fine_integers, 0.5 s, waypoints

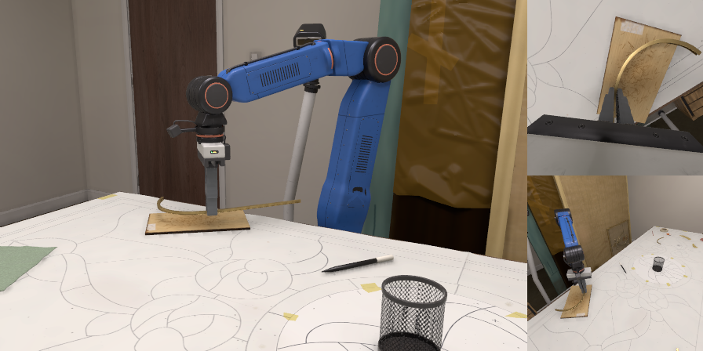R 87 -378 44, 0 0 -100, -69 73 0, 6. Camera 725 -1265 379, -47 85 -22, 87 49 0
8656,-37789,4446,11632,-29182,16,621

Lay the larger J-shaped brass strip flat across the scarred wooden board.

8476,-37582,3646,11577,-29206,-137,0
